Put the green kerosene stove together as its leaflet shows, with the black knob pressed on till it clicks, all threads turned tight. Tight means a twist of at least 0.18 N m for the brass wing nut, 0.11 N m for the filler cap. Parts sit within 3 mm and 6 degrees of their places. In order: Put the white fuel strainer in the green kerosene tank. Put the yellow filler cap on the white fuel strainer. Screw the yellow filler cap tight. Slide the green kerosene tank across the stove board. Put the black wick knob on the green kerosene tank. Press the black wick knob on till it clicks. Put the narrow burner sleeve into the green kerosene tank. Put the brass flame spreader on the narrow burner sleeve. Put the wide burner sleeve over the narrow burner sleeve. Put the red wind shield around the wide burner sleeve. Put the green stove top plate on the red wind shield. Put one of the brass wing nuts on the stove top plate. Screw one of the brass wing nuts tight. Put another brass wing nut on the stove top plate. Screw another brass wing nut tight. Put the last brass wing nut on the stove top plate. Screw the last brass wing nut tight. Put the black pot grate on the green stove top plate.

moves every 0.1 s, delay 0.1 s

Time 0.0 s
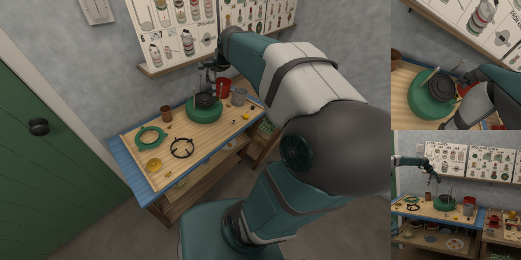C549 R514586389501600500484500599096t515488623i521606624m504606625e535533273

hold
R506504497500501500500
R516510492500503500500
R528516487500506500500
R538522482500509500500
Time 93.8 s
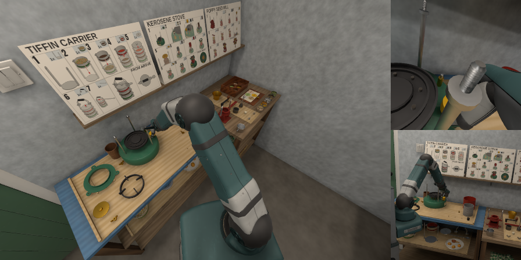C549 R430669391456590495486498599018t513522624i515566626m507545563e498560317

R503502498498517522500
R503502498499514520500
R502501499499510514500
R501500500499505507500
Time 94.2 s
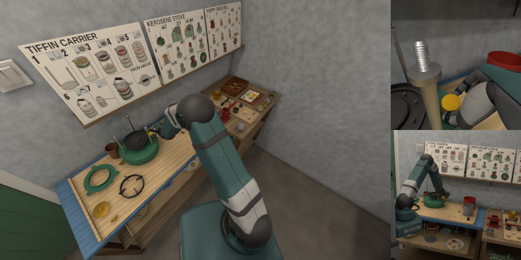C549 R430669391434575505507500600018t514523624i515566626m507545563e498561318

R500500500500501502500
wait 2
Rt502508499i501491498
Rt499500500i500499500
Rt500498500i500502500
Rt500496500i500504500
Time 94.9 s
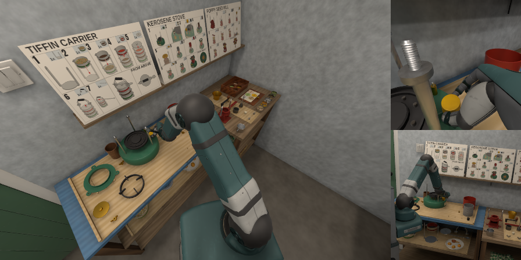C549 R430669391433574505508500600020t513521624i515568626m507545563e497561318

Rt501492500i500511500m500499503
Ri500511499m500499506
Rt501498500i500506499m499500507
Rt501501500m499500506
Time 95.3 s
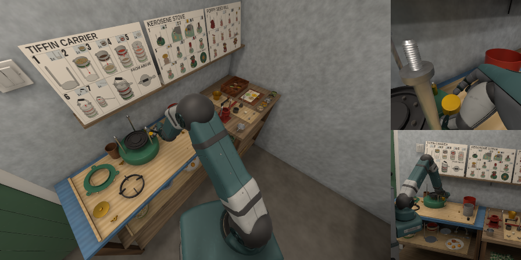C549 R430669391433574505508500600032t514514624i515578625m507544568e497561318

Ri500499500m500500506
hold
hold
R499499500501495493500m500500501
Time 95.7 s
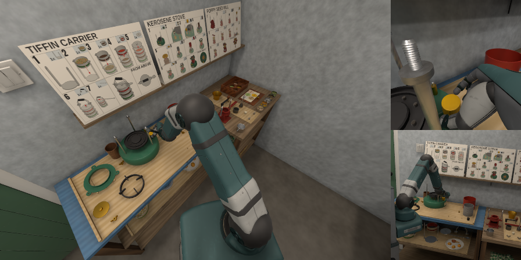C549 R430669391433574505508500600030t515516624i515577625m507544574e497561318

R497498501502489485500
R496497501503484480500
R496497501503482478500
R497497501503480477500
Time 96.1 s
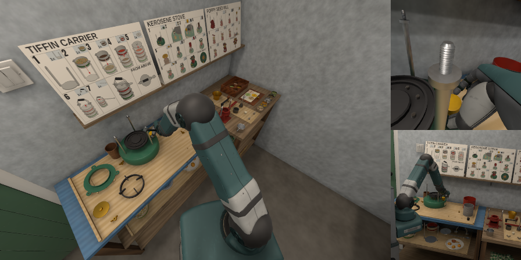C549 R429669391454589497487497599030t515516624i515577625m506544574e498560317

R497498501504478478500
R496499500505477479500
R496499500507476481500
R497499499509476483500
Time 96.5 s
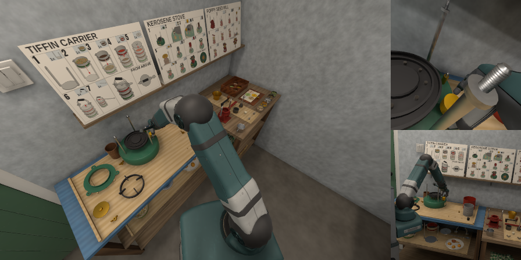C549 R429669391485599494454498589030t515516624i515577625m506544574e496562317

R497499498509476485500
R497499498508479487500
R498500499506484490500
R499500499503491495500
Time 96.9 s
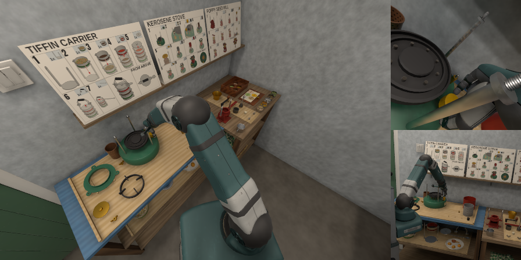C549 R429669391504600505430500571030t515516624i515577625m506544574e495562317

hold
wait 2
Rt500504500i500496500
R500500500500500500500
Rt500504500i500496500
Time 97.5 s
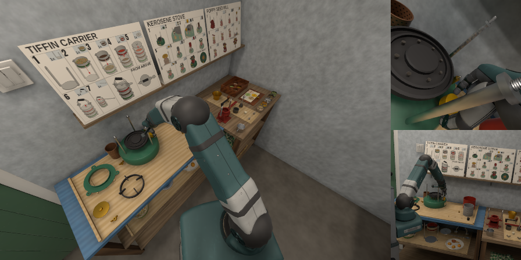C549 R429669391506600506428500569027t515517624i515575625m506544574e495562317

Rt500504500i500496500
Ri500496500
Rt500503500i500496500
Rt500500501i500496500
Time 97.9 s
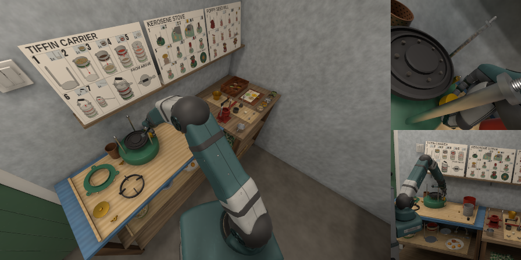C549 R429669391506600506428500569021t515521624i515571625m506544574e495562317

Rt500499500i500496500
Ri500496500
Rt500505499
Rt501512498i501491498m500500497
Rt502518496i502485495
Ri502484495m500500497
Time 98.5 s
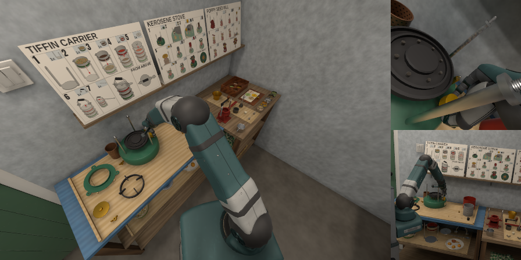C549 R429669391506600506428500569018t515523624i515567625m507544573e495562317

Rt501518496i502483495m500500497
Rm500500497
Rm500500497
Rm500500497
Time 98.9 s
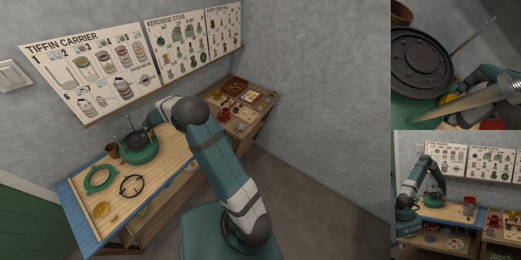C549 R429669391506600506428500569017t515523624i515567625m507544568e495562317

R501500501498505503500
R502500502495513508500m500500497
R503500502492520512500
R503500502491523514500i503484495m500500497
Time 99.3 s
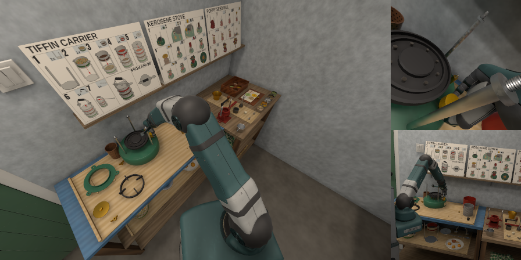C549 R429669391496600499440499580017t514523624i515567625m507544565e495562317

R504500502491524515500
R504501501492523516500
R504501501494522518500t503517496m500501499
R504501500496522520500
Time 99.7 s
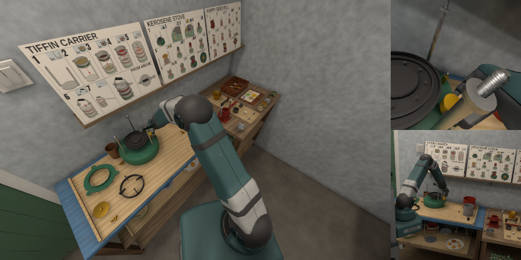C549 R429669391471595492471499596017t514523624i516567625m507544563e497561317

R504501500497521521500
R504502499498519522500
R504502499498517521500
R503502499498514519500
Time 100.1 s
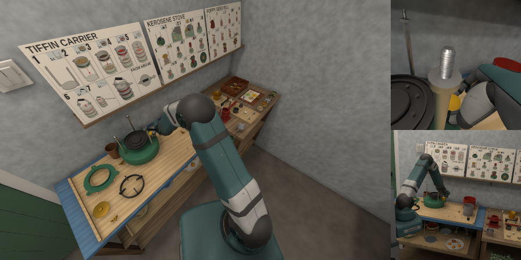C549 R430669391442581501499499600017t514523624i516567625m507545563e498561317

R502502499499509514500
R501501500500504507500
hold
hold
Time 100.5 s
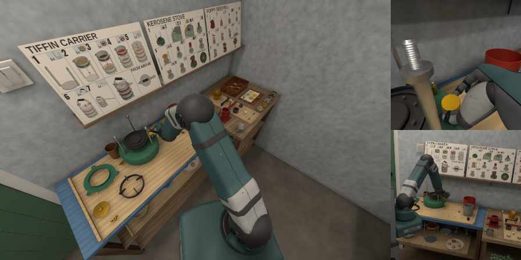C549 R430669391432574505508500600019t514523624i516567625m507545563e497561318

Rt503513497i502488497
Rt501505499i501496499
R500500500t500499500i500501500
Rt500497500i500503500
Rt500495500i500505500
Rt501493500i500509500m500499505
Rt501495500m500499506
Rt501498500i499504500m500500506
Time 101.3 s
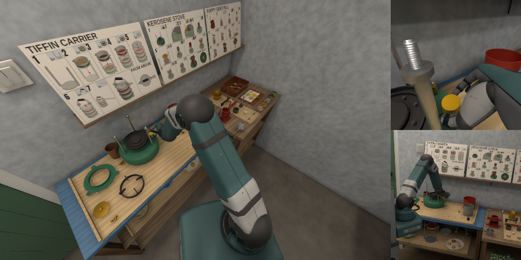C549 R430669391432573505508500600029t514516624i516576625m507544567e497561318

Rm500500506
Rm500500506
hold
hold
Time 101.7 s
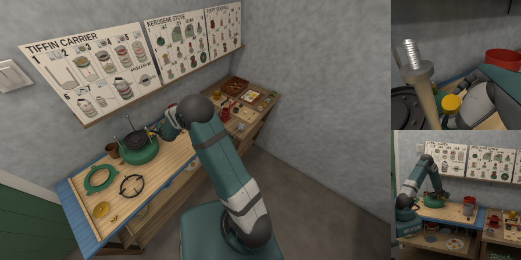C549 R430669391432574505508500600029t515516624i515577625m507544574e497561318

R499499500501495493500
R498498501502489485500
R497497502503485480500
R497498502503482477500
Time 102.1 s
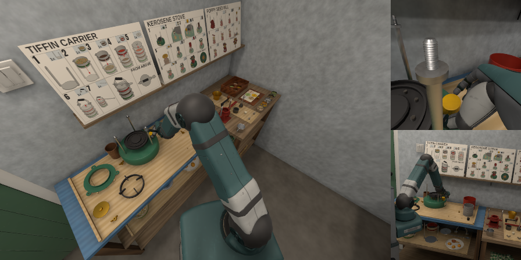C549 R430669391446584500494497600029t515516624i515577625m507544574e498561317

R496498501503480477500
R496498500504478478500
R496498500505477479500
R496499500507476481500
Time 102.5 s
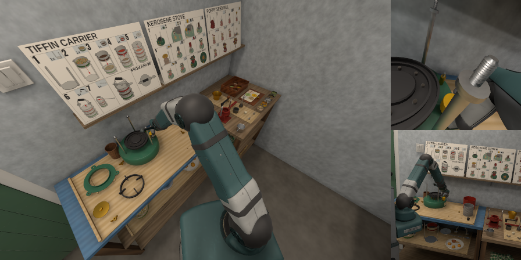C549 R429669391478597493463498593029t515516624i515577625m507544574e497561317

R496499500508476483500
R497499499509476484500
R498500498508479487500
R498500498506484491500
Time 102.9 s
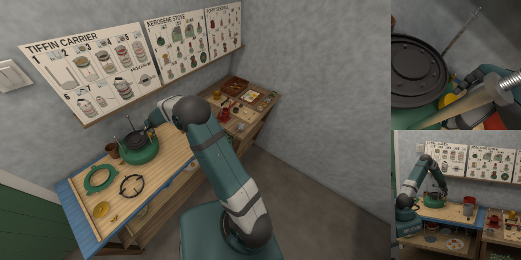C549 R429669391501600502434499575029t515516624i515577625m507544574e495562317

R499500499504491495500
hold
hold
hold
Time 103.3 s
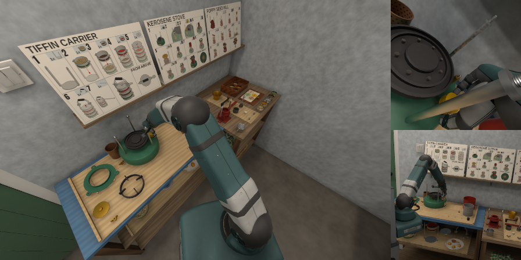C549 R429669391505600506428500569029t515516624i515577625m507544574e495563317

Rt500505500i500495500
hold
Rt500505500i500495500
Rt500504500i500495500
Rt500504500i500495500
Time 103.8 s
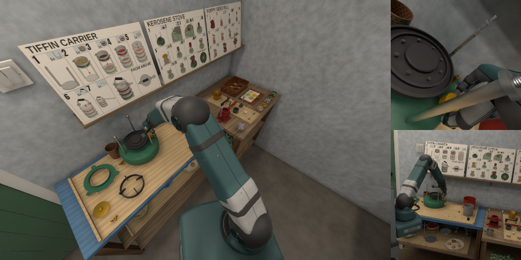C549 R429669391505600506428500569021t515521624i515571625m507544574e495562317

Rt500504500i500495500
Rt500499500i500498500
Rt500505499i501494499m499500499
Rt501512497i502488497m500500497
R500500500t501518496i502484495
Rm500500497
Rt501517496i502484495m500500497
Rt502517496m500500497
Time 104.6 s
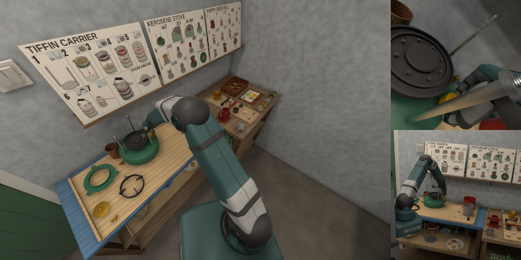C549 R429669391505600506428500569017t515523624i515567625m507544570e495563317

Rm500500497
Rm500500497
R500499500498505503500
R501499501494513507500m500500497
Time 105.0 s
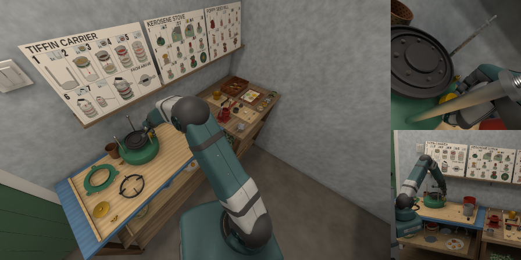C549 R429669391504600505430500571017t515523624i515567625m507544567e495563317

R502499501492520511500
R502499501491523514500
R503499501491524516500m500501498
R503500501492523517500
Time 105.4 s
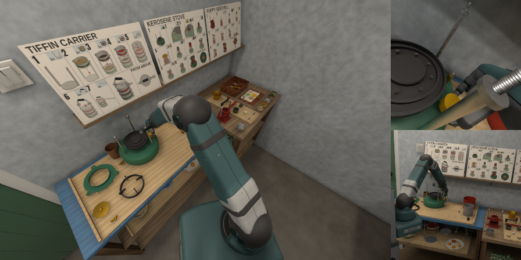C549 R429669391485599493455499590017t513524624i515567625m507544564e496562317

R503500500494522518500
R504500500495522519500
R504500499497521521500
R504501499498519522500
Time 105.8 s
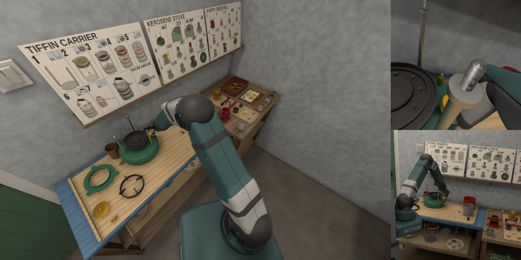C549 R429669391456590495486499599017t513524624i515567625m507545563e498560317

R504501499499517522500
R503502499499514520500t505517496
R502501499499510514500
R501500499499505507500
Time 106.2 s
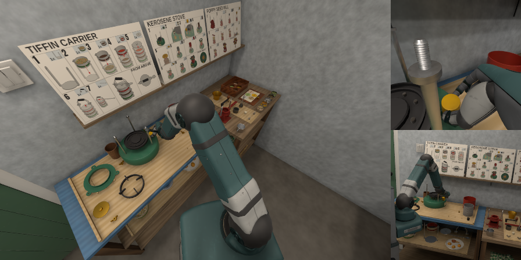C549 R430669391434575504507500600017t514524624i515567625m507545563e497561318

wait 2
Rt504513497i502488497
Rt501504499i500496499
Rt500499500i500501500
Rt500497500i500503500
Rt500495500i500505500
Rt501493500i500508500m500499505
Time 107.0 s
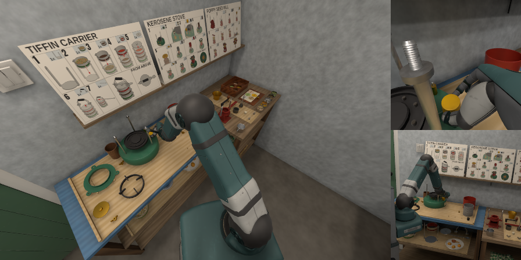C549 R430669391432573505508500600021t514521624i515570625m507545563e497561318

Rt501495500m500500506
Rt501498500m500500506
Rm500500506
hold
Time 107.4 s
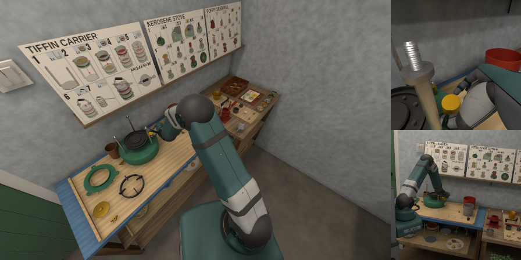C549 R430669391432573505508500600030t514516624i515577625m507545569e497561318

Rm500499504
hold
hold
R499499501502495492500
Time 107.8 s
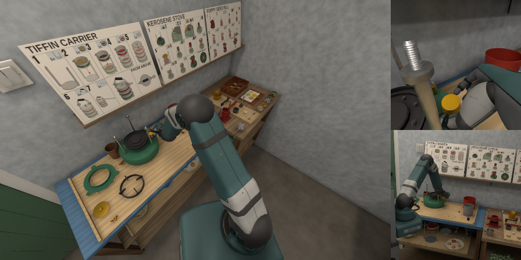C549 R430669391432573505508501600029t515516624i515577625m507543574e497561318

R498498501503489485500
R496497501503485480500
R496498501503482477500
R496498502503480477500
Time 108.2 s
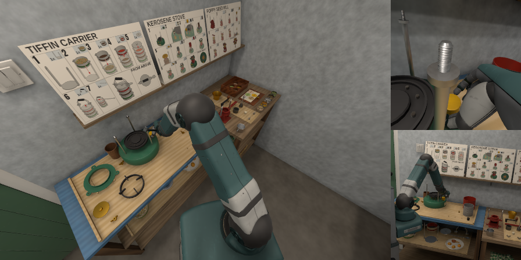C549 R429669391454589497487497599029t515516624i515577625m507543574e498561317

R496498502504479478500
R496499501505477480500
R496499500507476481500
R497499499508475482500
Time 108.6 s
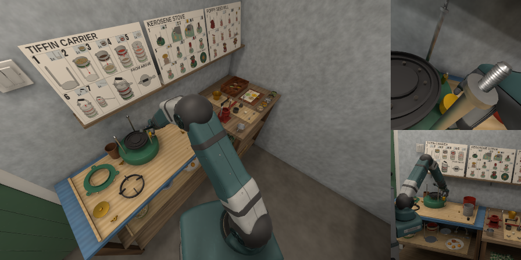C549 R429669392484599495455498589029t515516624i515577625m507543574e496562318

R497499498509476484500
R497500498508479487500
R498500498506484491500
R499500499504491495500
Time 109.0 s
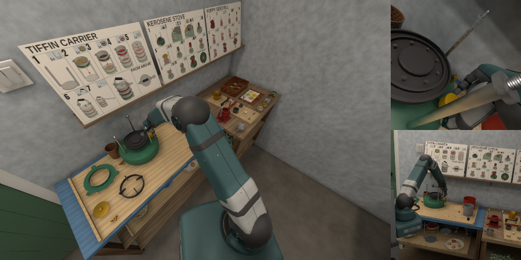C549 R429669391504600504430500571029t515516624i515577625m507543574e495563317

hold
hold
Rt500505500i500495500
hold
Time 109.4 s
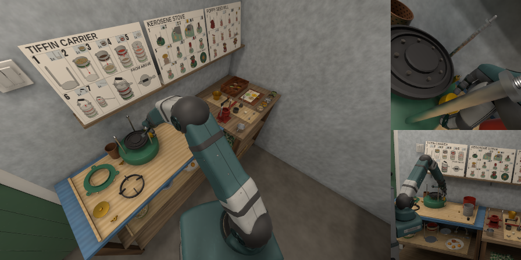C549 R429669391505600506428500569028t515517624i515576625m507543574e495563317

hold
Rt500504500i500495500
hold
Rt500503500i500496500
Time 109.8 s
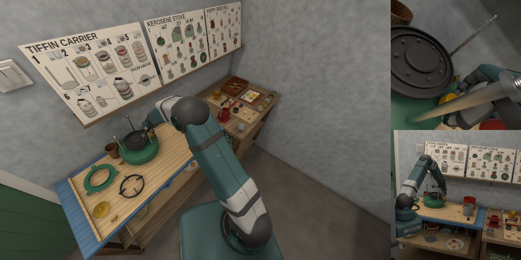C549 R429669391505600506428500569020t515522624i515570625m507543574e495563317

Rt500498500i500495500
hold
Rt501504499i501497499
Rt501512498i502491498m500500498
Rt502518497i503485496m500500497
Rt501517497i502484496m500500497
Ri502483495m500500497
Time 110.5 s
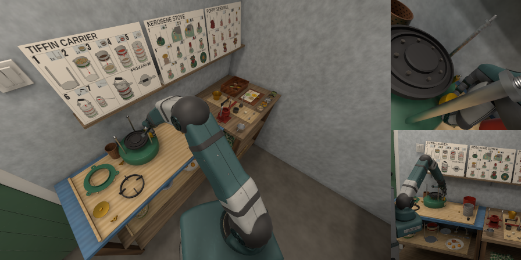C549 R429669391505600506428500569017t515524624i516567625m507543572e495563317

Rt501516496m500500497
Rm500500497
Rt502517496m500500497
hold
R500500500499501501500m500500497
